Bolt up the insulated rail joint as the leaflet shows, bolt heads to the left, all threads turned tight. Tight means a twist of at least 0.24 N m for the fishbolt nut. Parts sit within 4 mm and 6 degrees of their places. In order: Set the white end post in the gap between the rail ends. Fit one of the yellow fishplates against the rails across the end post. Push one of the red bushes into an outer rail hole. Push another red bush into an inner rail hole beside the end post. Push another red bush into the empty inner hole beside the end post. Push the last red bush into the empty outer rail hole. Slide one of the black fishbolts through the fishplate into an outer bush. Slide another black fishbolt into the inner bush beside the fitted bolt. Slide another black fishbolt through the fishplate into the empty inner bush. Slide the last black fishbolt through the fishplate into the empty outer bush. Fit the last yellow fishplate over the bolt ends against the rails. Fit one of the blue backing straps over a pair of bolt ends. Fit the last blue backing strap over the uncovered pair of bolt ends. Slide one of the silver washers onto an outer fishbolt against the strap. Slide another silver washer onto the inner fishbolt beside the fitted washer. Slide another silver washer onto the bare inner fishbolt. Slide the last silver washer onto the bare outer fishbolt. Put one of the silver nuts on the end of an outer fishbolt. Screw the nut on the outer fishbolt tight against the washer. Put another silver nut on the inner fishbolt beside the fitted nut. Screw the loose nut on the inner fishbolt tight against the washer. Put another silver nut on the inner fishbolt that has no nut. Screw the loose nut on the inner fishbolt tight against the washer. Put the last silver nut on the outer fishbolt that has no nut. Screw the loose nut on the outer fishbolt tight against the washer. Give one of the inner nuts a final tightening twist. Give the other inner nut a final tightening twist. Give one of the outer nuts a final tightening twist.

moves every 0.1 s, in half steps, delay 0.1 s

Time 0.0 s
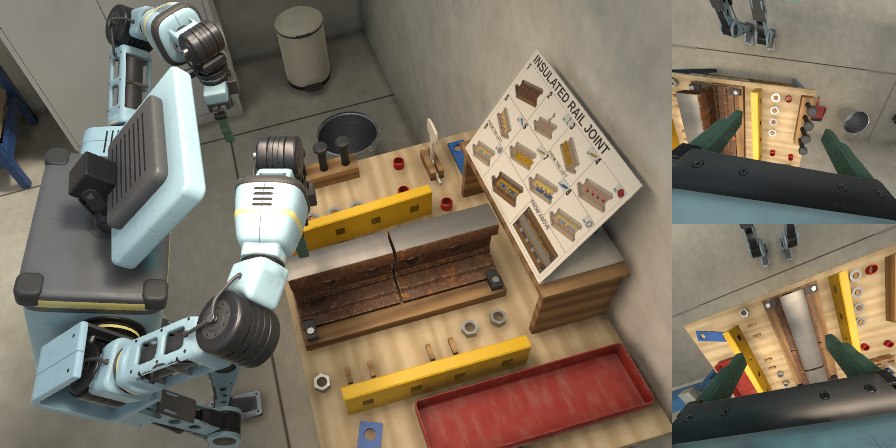C552 R457734427500600500487500599110e443693352 L412728503500600500487500599110e356693552

hold
R500508500e518536503 L503508500
R503524500500500503500e542592511 L503524500e500516497
R503538500e551620519 L503534500500500503500e499526496
R503530500500500500500e538608522 L500528500e499528498
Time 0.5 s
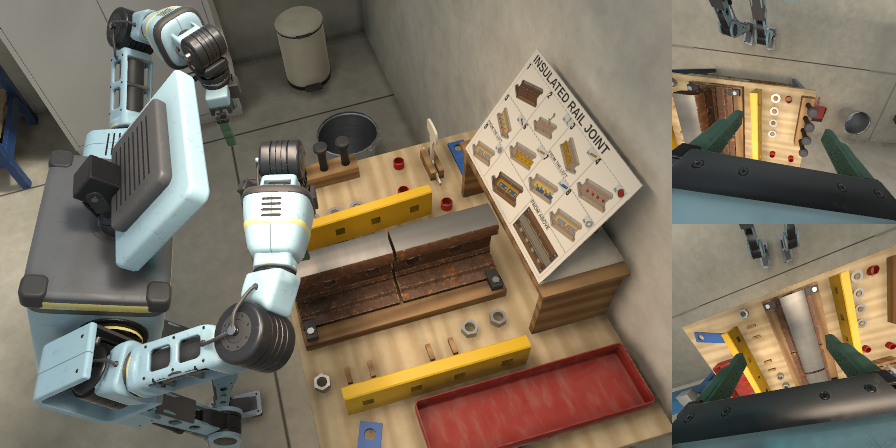C552 R457738427499600500486500599110e448702353 L412732503500600500487500599110e356695552

R499514498500500497500e524578521 L497514500500500497500e496520498
R494498500500500497500e512540516 L494502500
hold
L500500500
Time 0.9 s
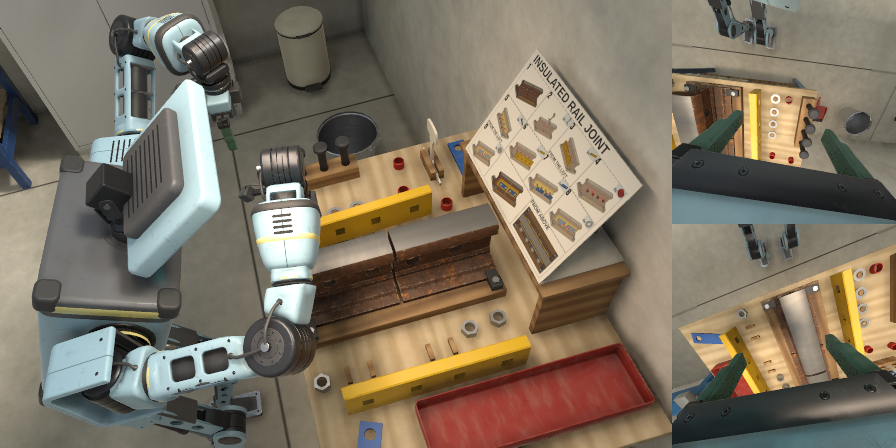C552 R457741427500600500487500599110e453719357 L412734503501600500487500599110e355699551

R503502500
hold
B503500501
B513499504
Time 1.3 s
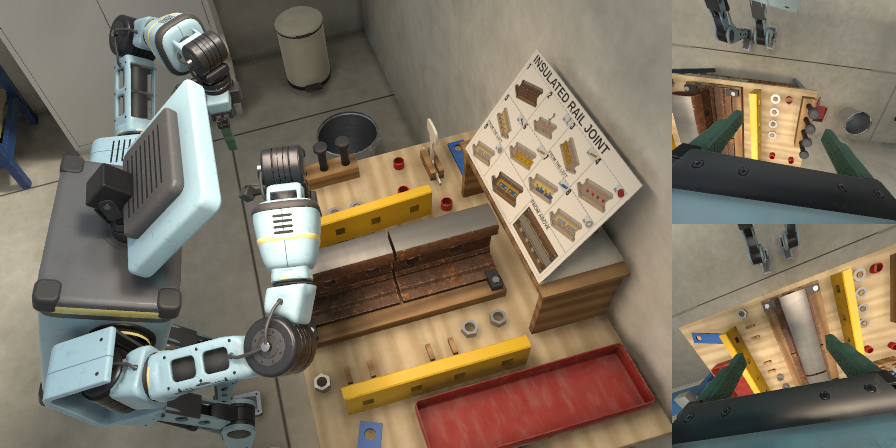C552 R457741427500600500487500599110e453719358 L412734503501600500487500599110e355699551

B527499508
B540499511
B550498514
B557498517
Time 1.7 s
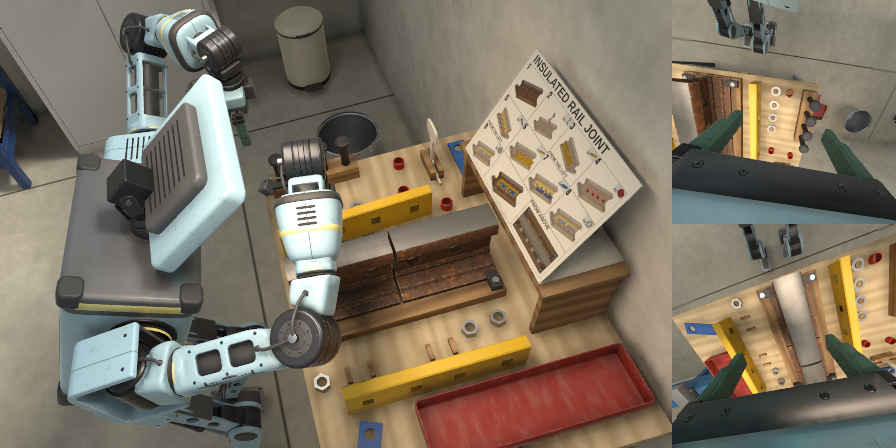C552 R473741432500600500483500599110e471719363 L425734507501600500484500599110e367699553

B561498518
B561498517
B557498516
B550498515
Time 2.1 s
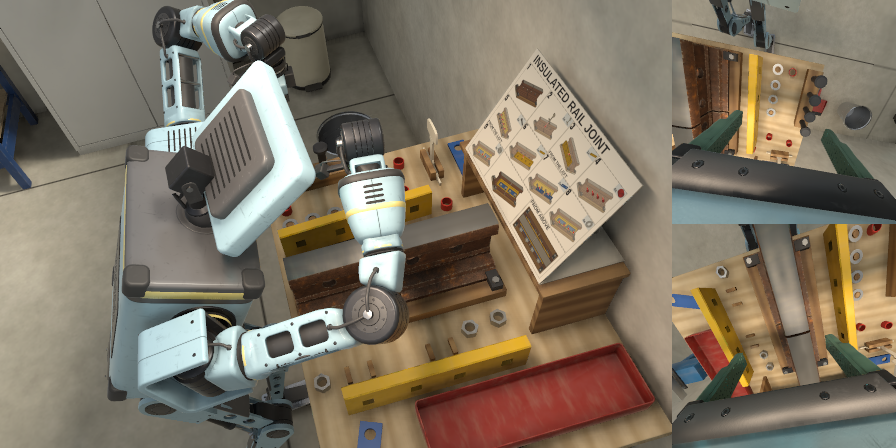C552 R495741440500600500479500598110e493719370 L444734513500600500479500598110e382699556

B540499512
B527499508
B514500504
hold
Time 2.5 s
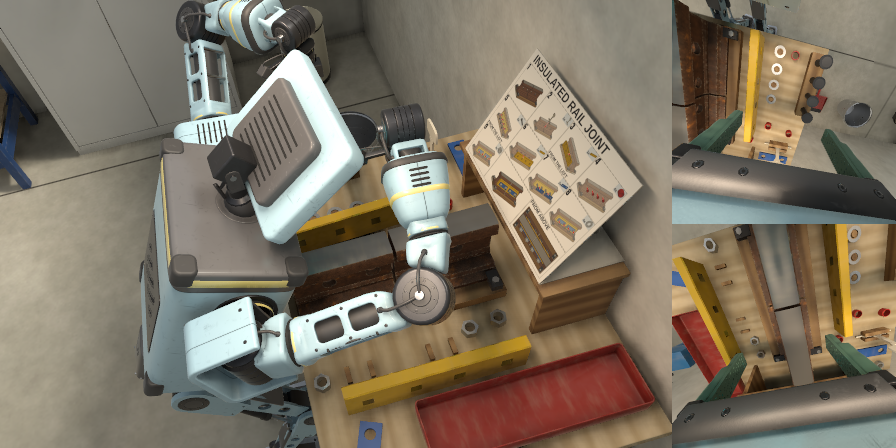C552 R511741447500600500476500597110e513719377 L457735518500600500476500597110e395699559

hold
hold
hold
hold
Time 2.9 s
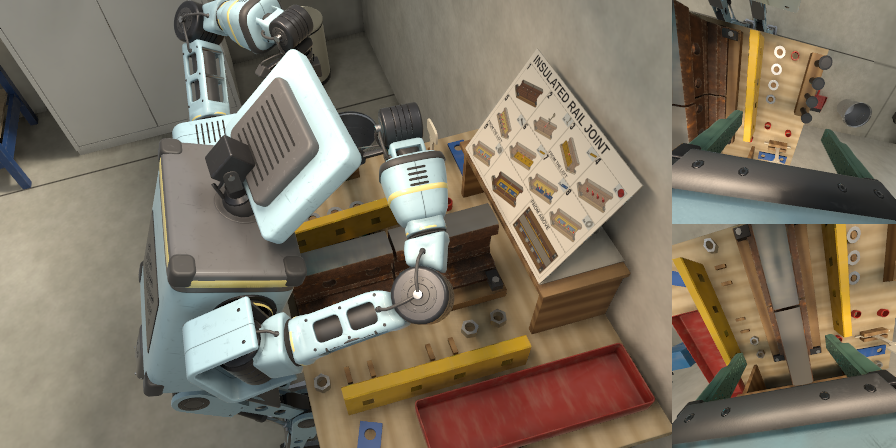C552 R509741447500600500476500597110e514719378 L456734518501600500476500597110e395699559

hold
hold
hold
hold
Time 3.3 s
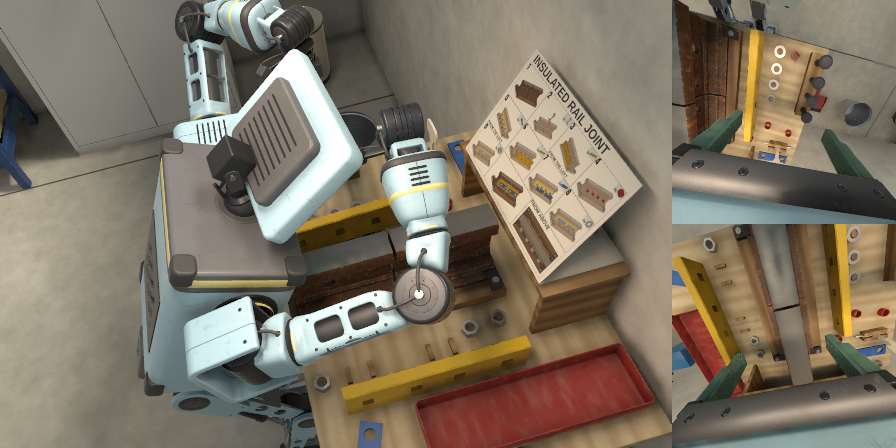C552 R510741447500600500476500597110e514719378 L456734518501600500476500597110e395699559

L503500503
L502498509499498498500
L503498513495494497500
L503496519493492495500e486512505
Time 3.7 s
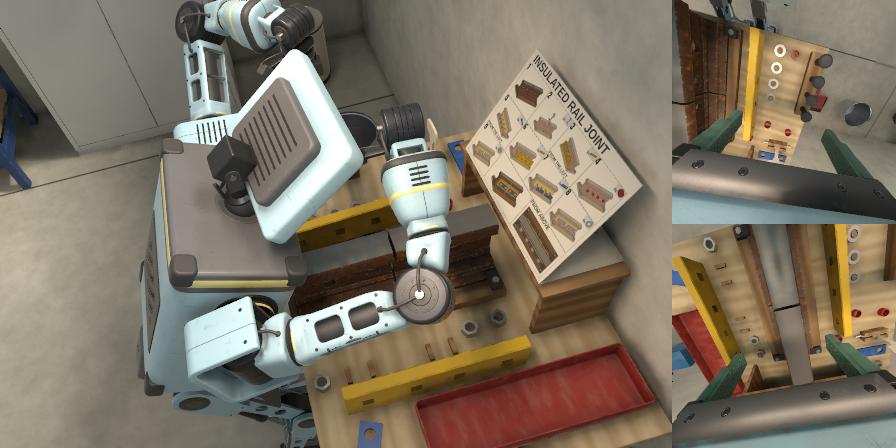C552 R510741447500600500476500597110e514719378 L457734519501600499475501597110e395700560

L504496523493492495500e480512504
L505496527492492494500e481520509
L508496533491490492500e481526511
L507498539488488492500e478530511
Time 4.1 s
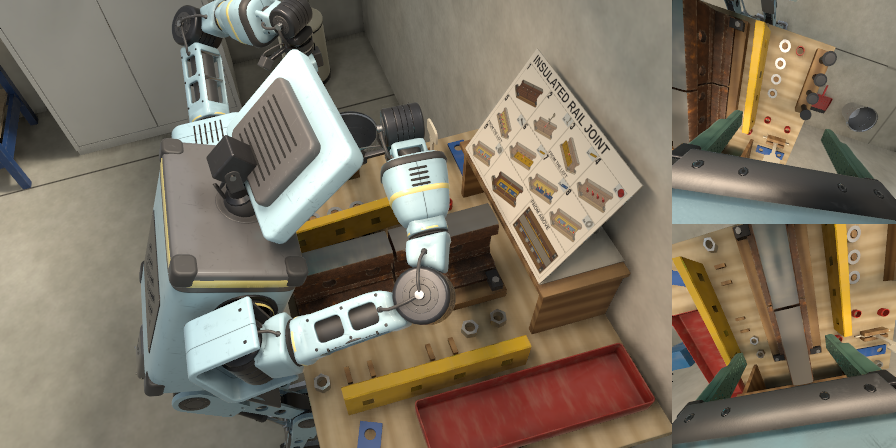C552 R510741447500600500476500597110e514719378 L458733524506600493469508595110e391703561

L508500543486488491500e478534511
L508502546485488492500e479538513
L509504550484486490500e483542514
L511508552484486490500e485548516
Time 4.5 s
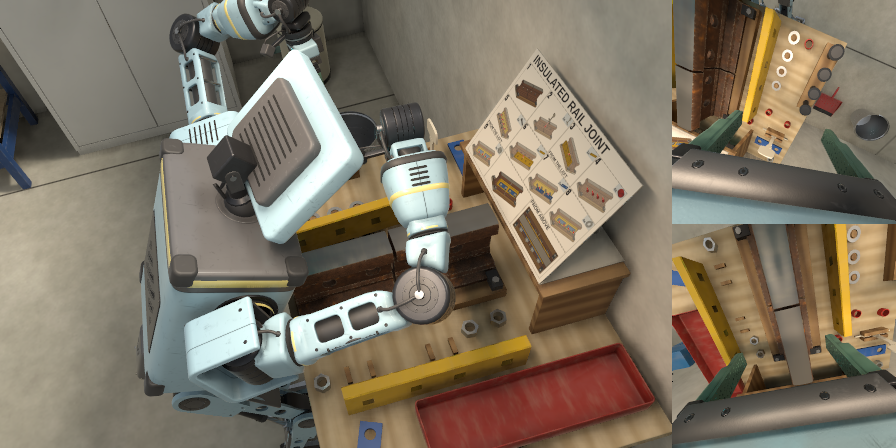C552 R510741447500600500476500597110e514719378 L460733534513598483461521590110e387711564

L512514553482488492500e489550515
L513520555481488490500e491554514
L518526554481488490500e496558514
L521532551481490493500e508560515
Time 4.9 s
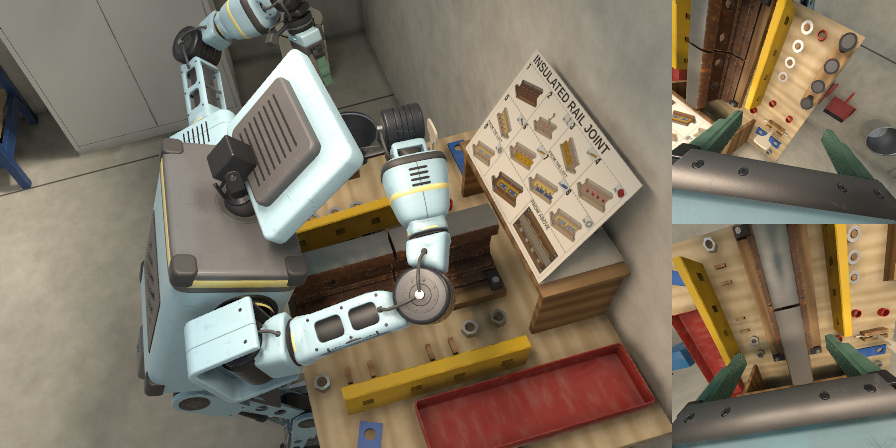C552 R510741447500600500476500597110e514719378 L463737545523593471455537582110e384722567

L525538547479492494500e515560514
L531542542479494494500e519560513
L539548535482496495500e528558510
L543552528483498496500e538558510
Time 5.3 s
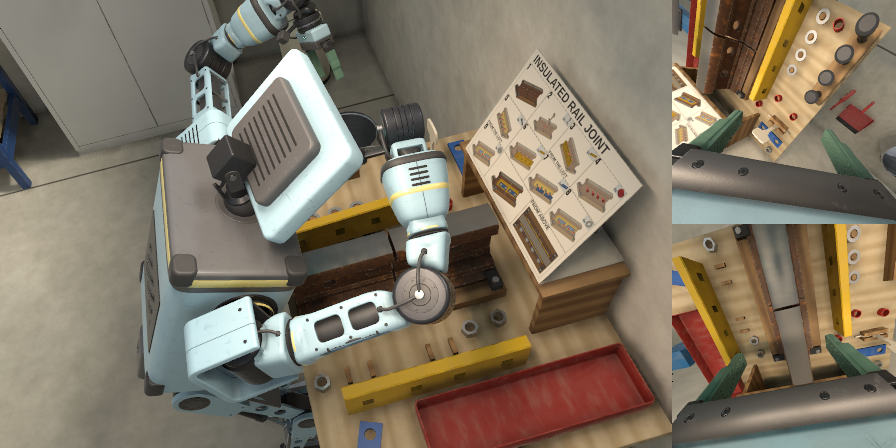C552 R510741447500600500476500597110e514720378 L471747556529585456453552571110e389739571

L548554519483500499500e548550509
L556552509486504499500e555544505
L562552501490506501500e561540503
L566550493491506502500e567532500
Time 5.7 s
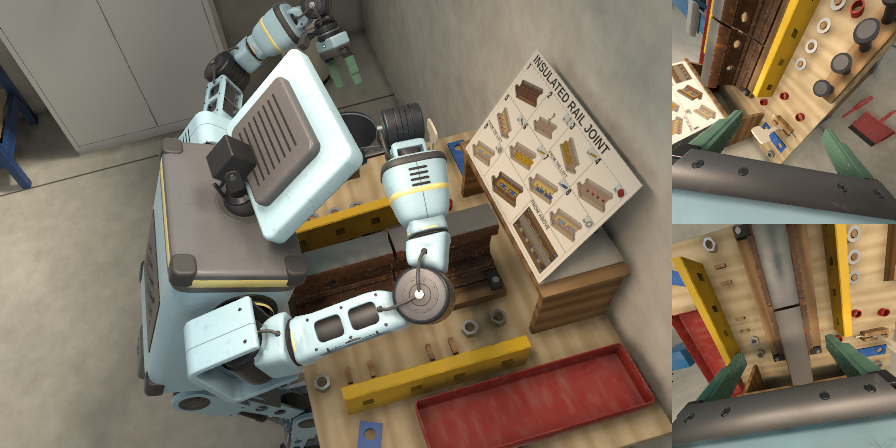C552 R510741447500600500476500597110e514719378 L481756558529580447455560567110e397747572

L569548485494508502500e572522498
L571544481498510504500e574516494
L571538475502512506500e576506489
L570534471505514506500e576498487
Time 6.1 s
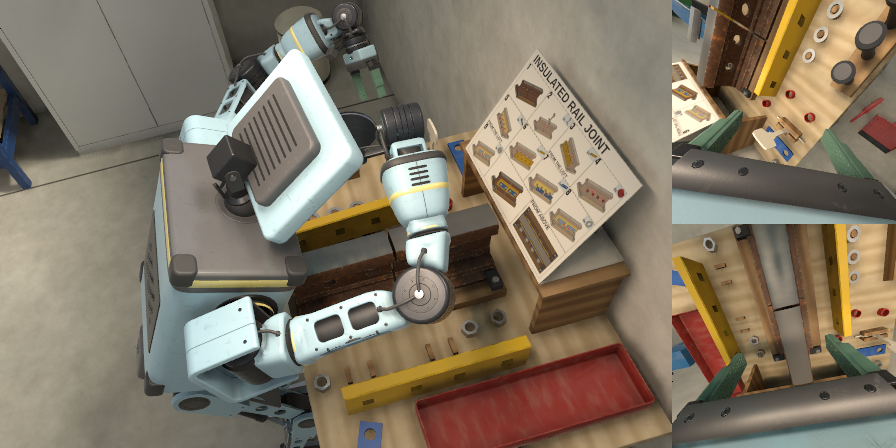C552 R510741447500600500476500597110e514719378 L496766555522579443458561568110e412753571

L566528469510514505500e572490485
L563524469512512505500e572488482
L560516471515512505500e569480479
L554512474518512505500e564470479
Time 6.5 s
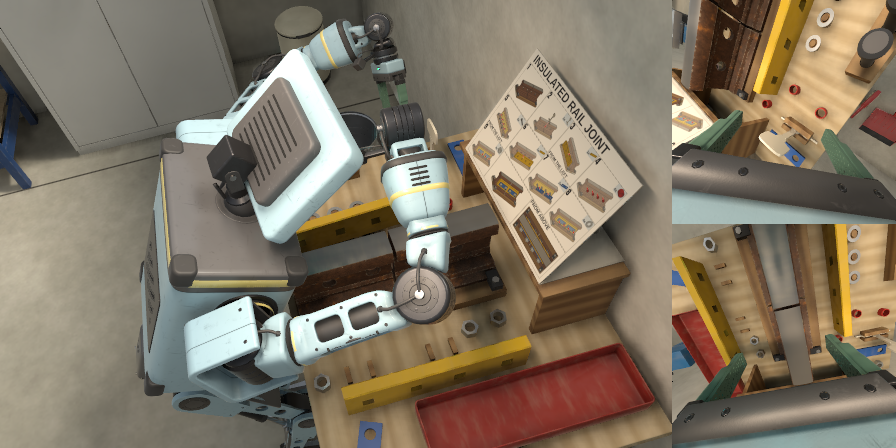C552 R510741447500600500476500597110e514719378 L511772548512584447463553576110e429751568

L550506478520512504500e560464477
L545502485520512504500e553464475
L540498489522510504500e551462474
L537494494524508503500e541460474
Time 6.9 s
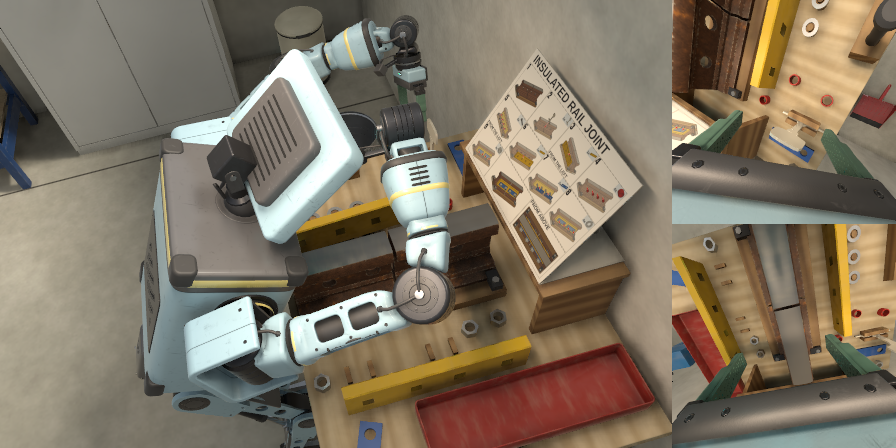C552 R510741447500600500476500597110e514719378 L521773544505591460469540586110e442744563

L534486497524508503500e537456473
L528484502524506503500e533460474
L525482505523504502500e527464476
L522480507521504500500e526464478
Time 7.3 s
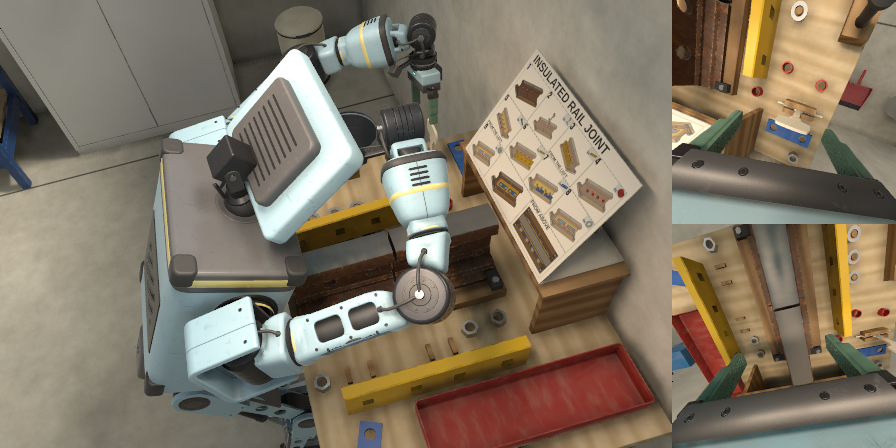C552 R510741447500600500476500597110e514719378 L528770544501597477473523594110e451735557

L519478507520504501500e520466477
L517476507518502500500e515468481
L514480509517502501500e512476484
Re499498498 L511480509514502501500e511476485
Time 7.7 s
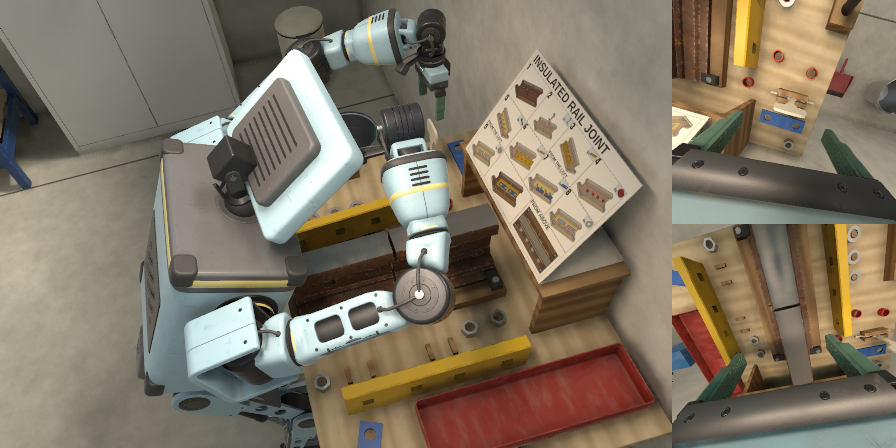C552 R510741447500600500476500597110e514719378 L532765545500600491475509596110e456728552

L508486506511502501500e509482486
L505490506510500499500e502486493
L504490505
L501494502
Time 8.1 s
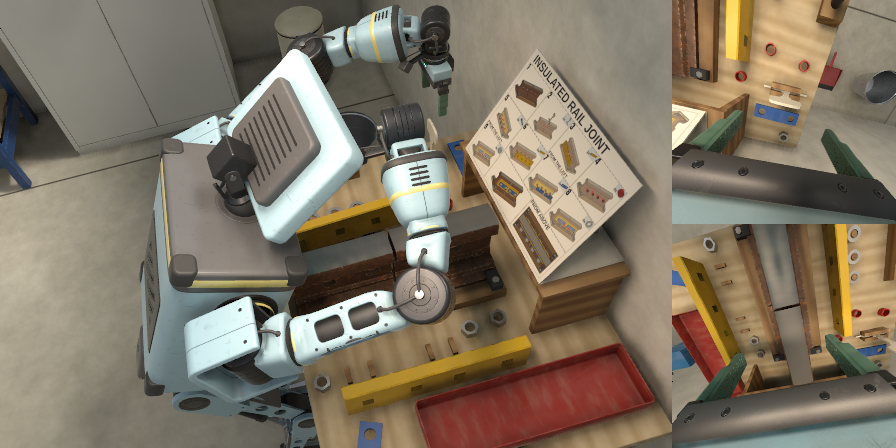C552 R510741447500600500476500597110e514719378 L534762547500600500476500597110e458724549

hold
hold
L500538500500502500490
L500576503501502502485
L498592504
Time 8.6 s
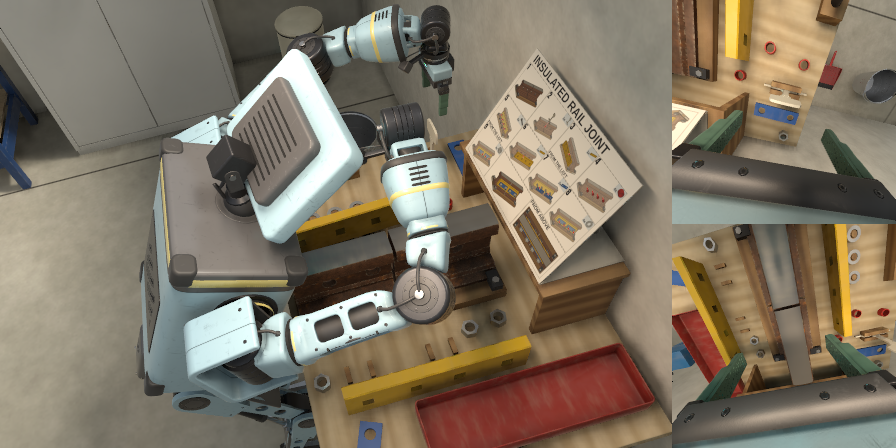C552 R510741447500600500476500597110e514719378 L534765547500600500476500597105e458724549

L498584501502502499500
L500570500
L500556500
L500550500
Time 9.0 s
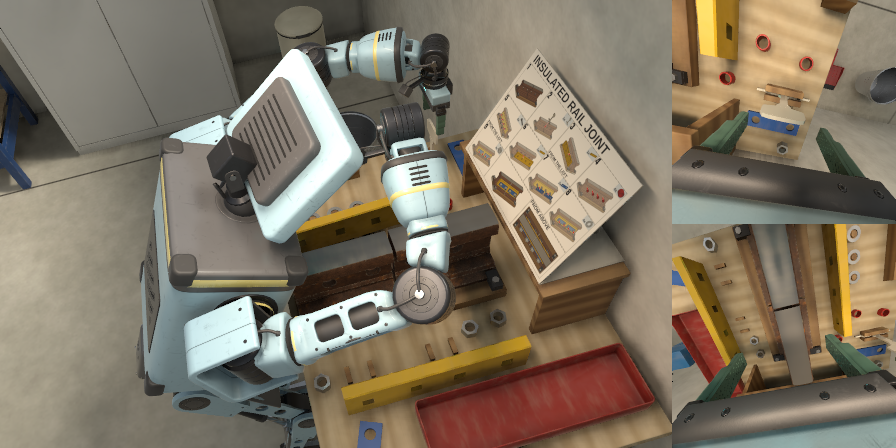C552 R510741447500600500476500597110e514719378 L534783547500600500478500597095e457733552

L500544500
L500526500
hold
hold
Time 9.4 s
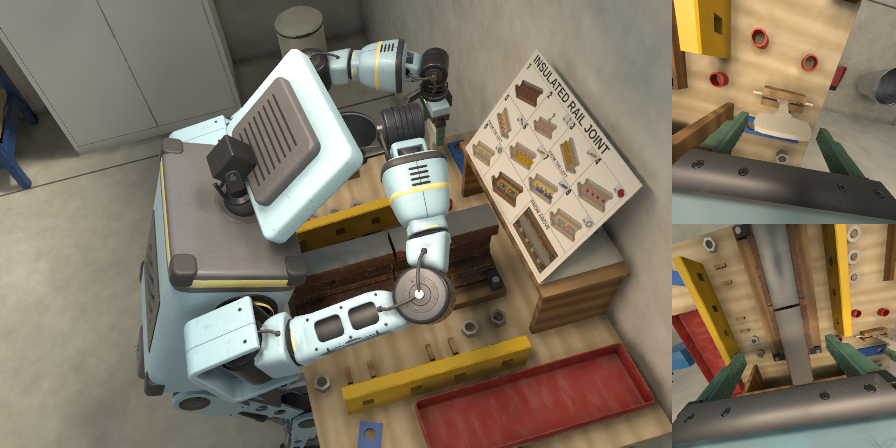C552 R510741447500600500476500597110e514719378 L534792547500600500478500597095e456737553

L500498500500500500463
hold
hold
hold
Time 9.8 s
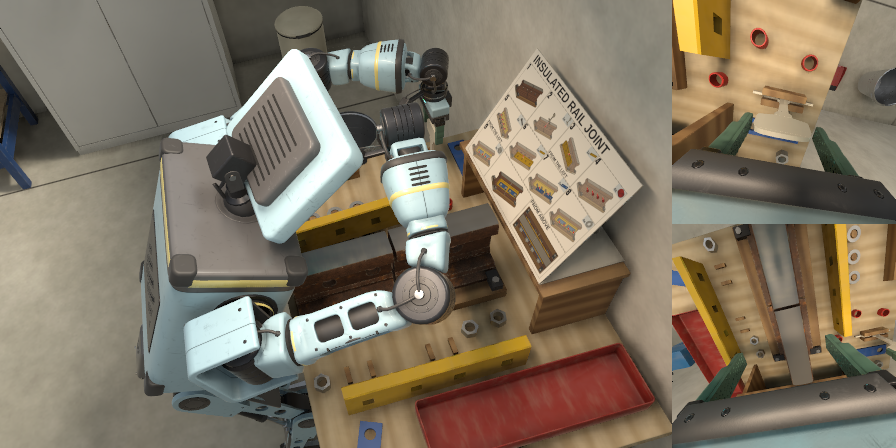C552 R510741447500600500476500597110e514719378 L534792547500600500478500597077e456737553

hold
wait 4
R500504497501500504500
R499510493504500507500
R498518489506502513500e507516475
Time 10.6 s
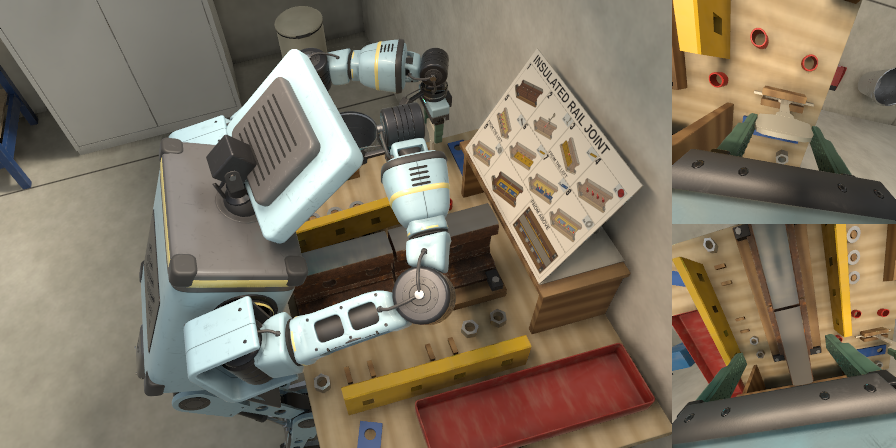C552 R510742447498600500476499597110e515721377 L534792547500600500478500597072e456737553

R498524483510504521500e508518461
R496528480512506526500e510524451
R492530475515506532500e509532447
R489530472516508537500e506536434
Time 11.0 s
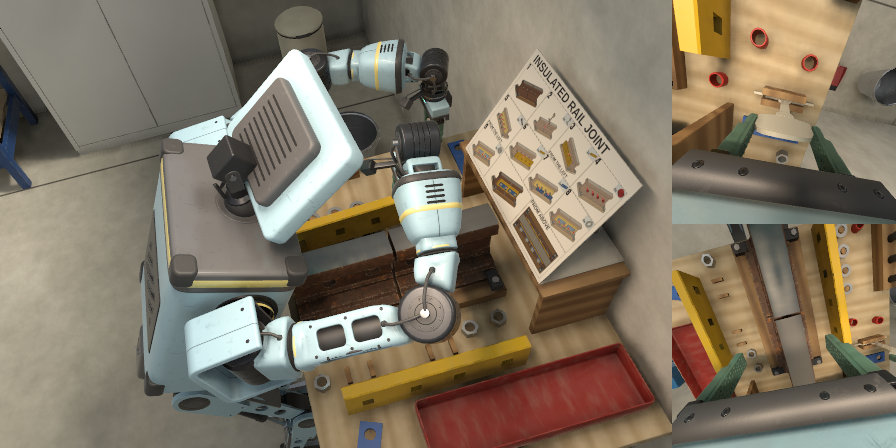C552 R509746443485599507479490597110e516724370 L534792547500600500478500597072e456737553

R488532468517512541500e502542424
R484528466521516545500e497544418
R481528466522520547500e492550414
R483520465522524550500e482546407
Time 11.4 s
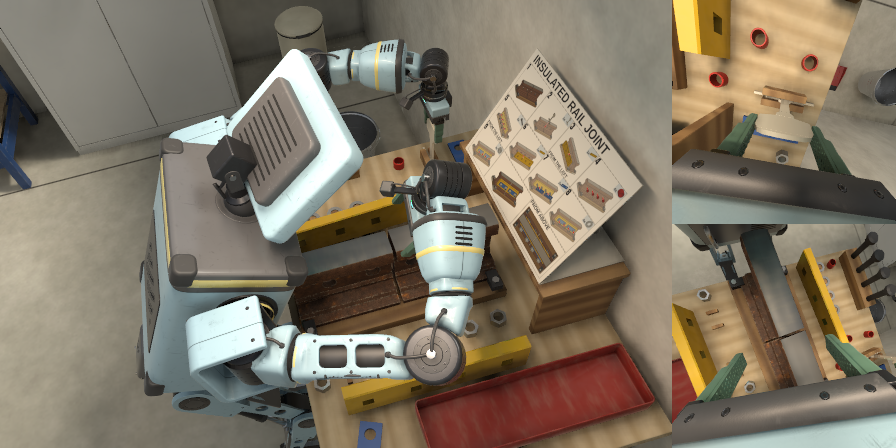C552 R506753437458588523494472596110e517733354 L534792547500600500478500597072e456737553

R485514465522526552500e475546408
R491506465525530553500e467544407
R497504466522536552500e459540408
R501500465519540552500e452536412
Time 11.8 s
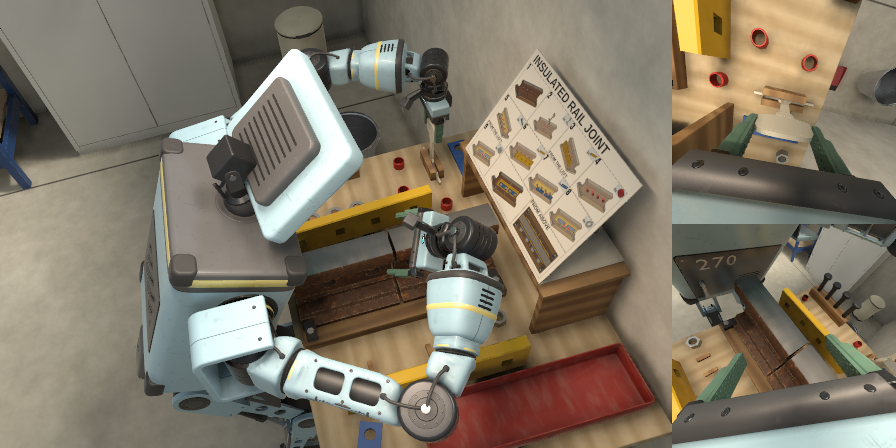C552 R503756429436560548526459587110e511743334 L534792547500600500478500597072e456737553

R509498465518540551500e446528414
R518498466515542548500e444524424
R524502466513542545500e442522431
R528500465510540542500e442512437
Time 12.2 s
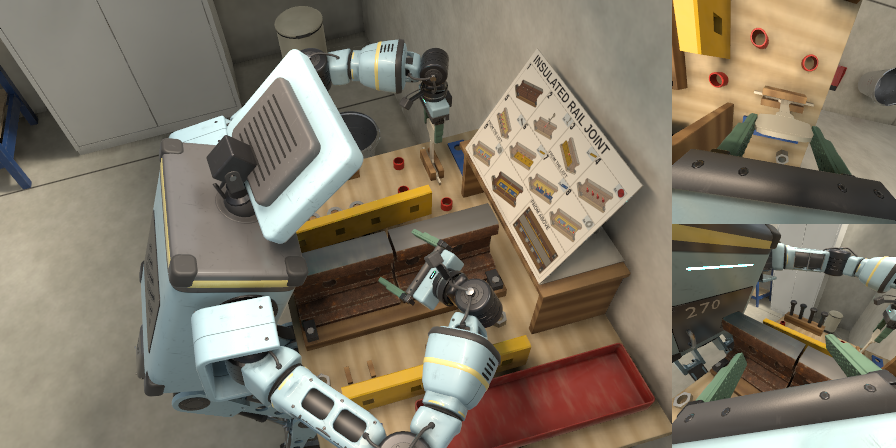C552 R505756422439528574566466567110e500749315 L534792547500600500478500597072e456737553

R528504465507538539500e443506444
R529508467506536534500e447500451
R528510468504532529500
R524510473503528524500
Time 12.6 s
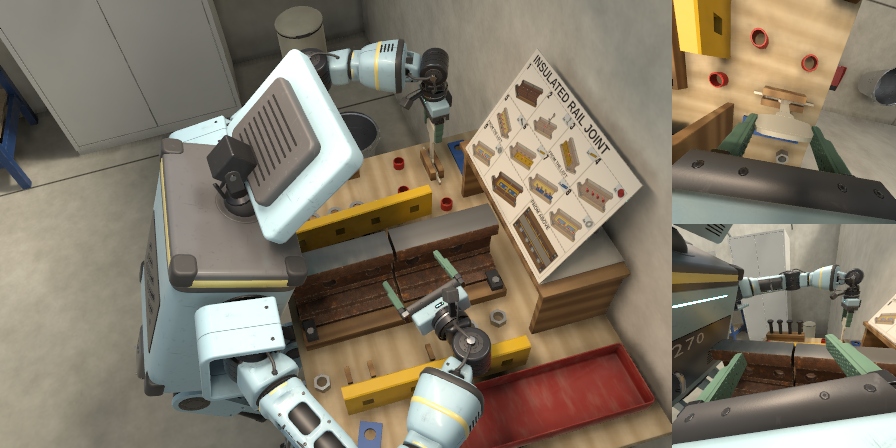C552 R511757414459507591590485542110e488751303 L534792547500600500478500597072e456737553

R520508477503522519500
R514508483501514513500
R508504491499508508500
R503502497
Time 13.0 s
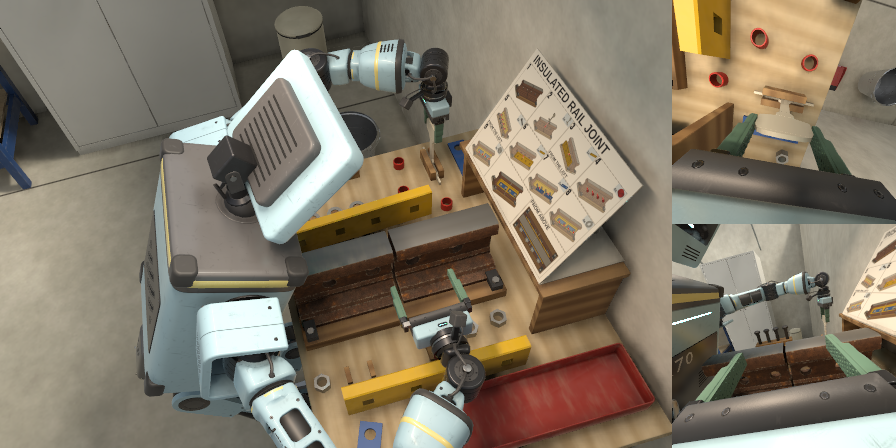C552 R516759409474500597597498526110e480751297 L534792547500600500478500597072e456737553

hold
R500500500
hold
L500498500
L500476500e500480497
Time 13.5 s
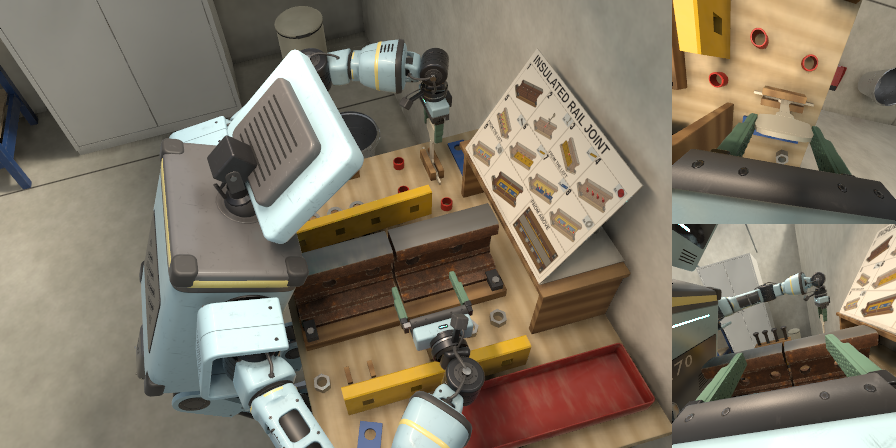C552 R516759408476500597597500524110e480751297 L534792547500600500478500597072e456737553

L502446499
L499426496
L498426491
L491422465
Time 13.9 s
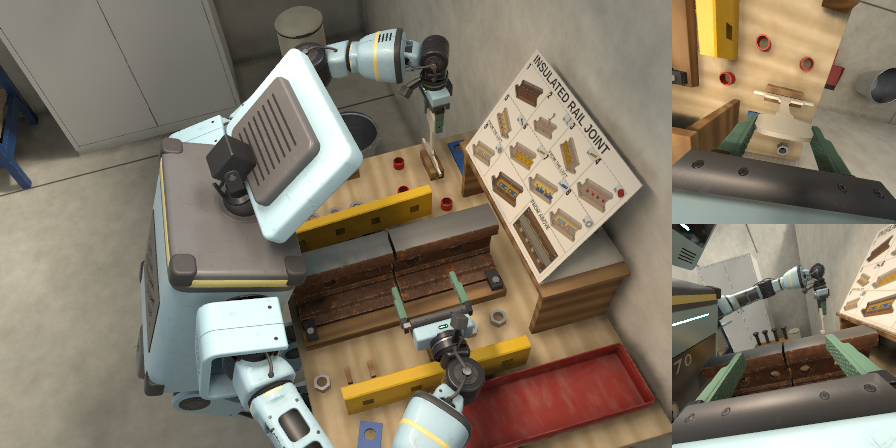C552 R516759408475500597597500525110e480750297 L534780547500600501478500597072e456732552

L479422433
L472424413498500501500
L470428404
L470430402
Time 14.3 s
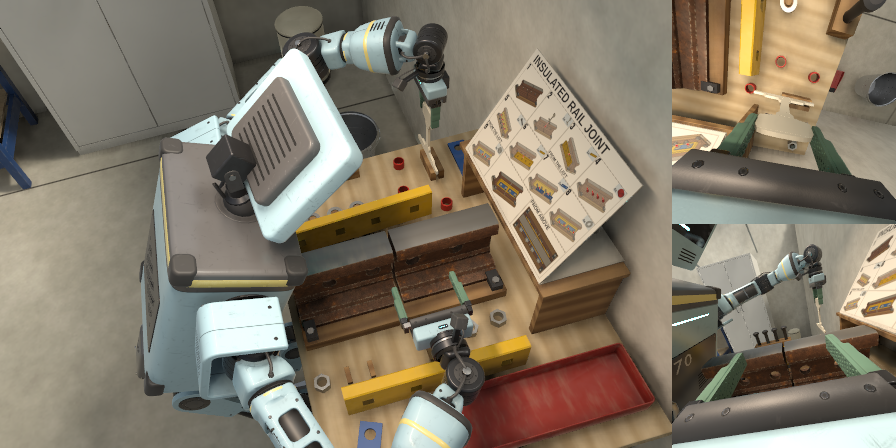C552 R516759408475500597597500525110e480750297 L529763532500600500477500597072e455724552

L470430399e506458479
L469432397e509456474
L467436396e513462470
L467442393e515462466
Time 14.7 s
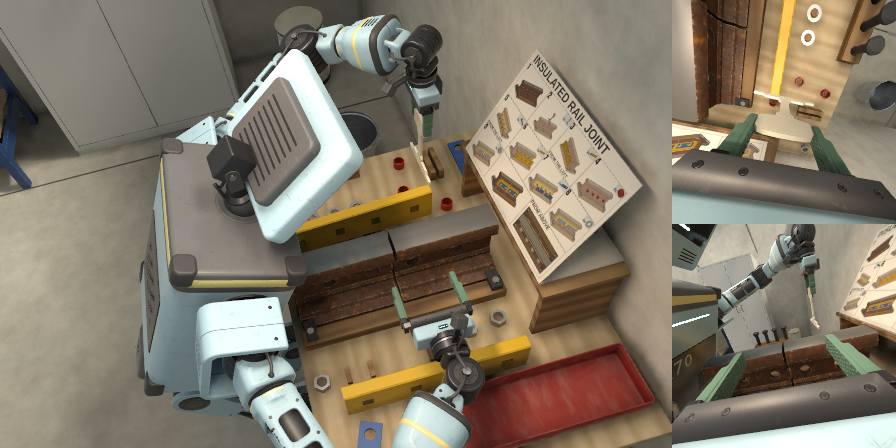C552 R516759408475500597597500525110e480750297 L522749510500600500477500597072e456716547

L466448391e515464463
L465458387e518466457
L464468386498498501500e522468452
L464474383e522468446
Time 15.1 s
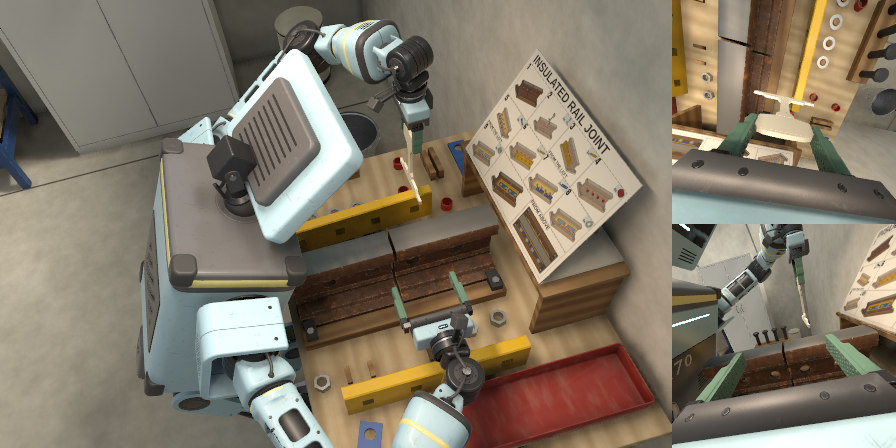C552 R516759408475500597597500525110e480751297 L514738486500600500477500597072e460708539

L464480383e524472442
L463484381e523470435
L462486384
L471502406
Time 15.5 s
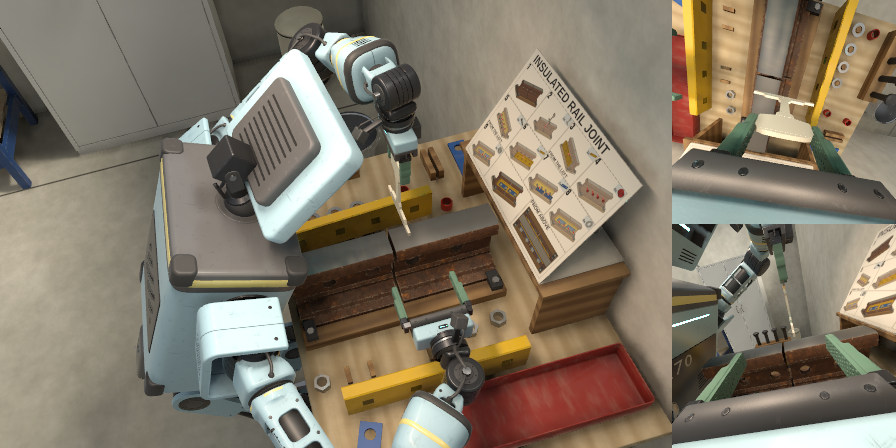C552 R516759408475500597597500525110e480750297 L506735460500600500476500597072e465701526

L482524436
L491526468
hold
hold
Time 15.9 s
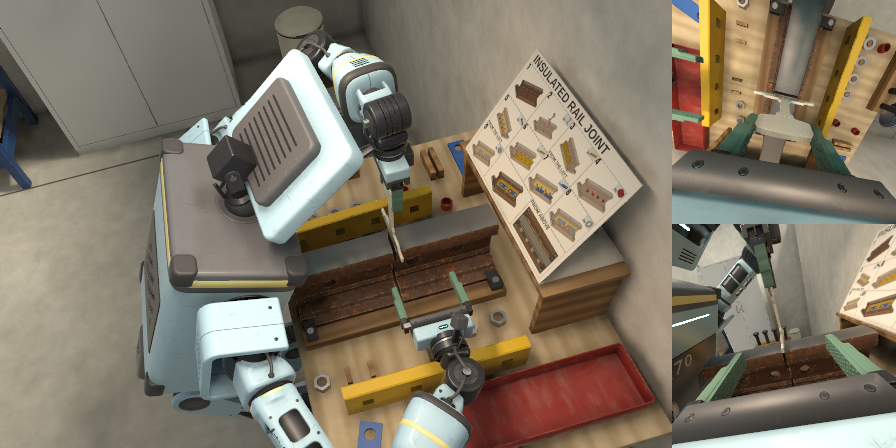C552 R516759408475500597597500525110e480751297 L502738448500600500476500597072e469700517

hold
L493506501502500499500
L487510501503502497500
L490512501
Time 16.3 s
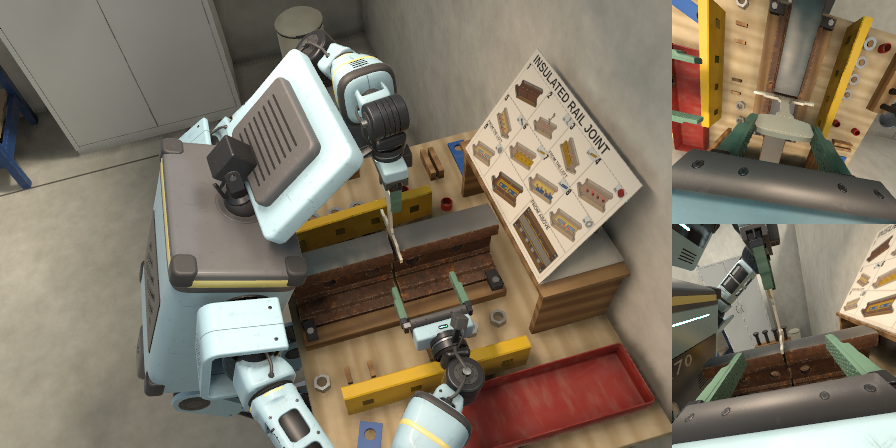C552 R516759408476500597597500524110e480750297 L501739449500600500476500597072e469700517

L496510501
L498508501
L500502500
hold
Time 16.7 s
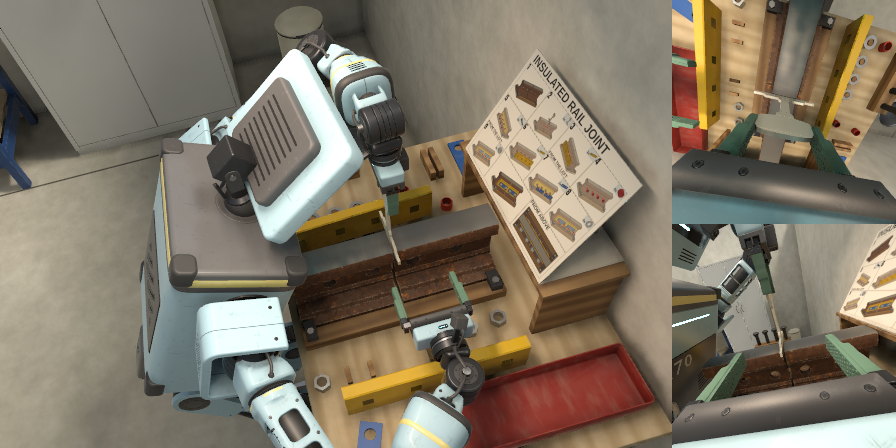C552 R516759408476500597597500524110e480751297 L500741449501600501477499597072e469700518

hold
L500500500
L500504500
L500508500
L500510500
L500510500
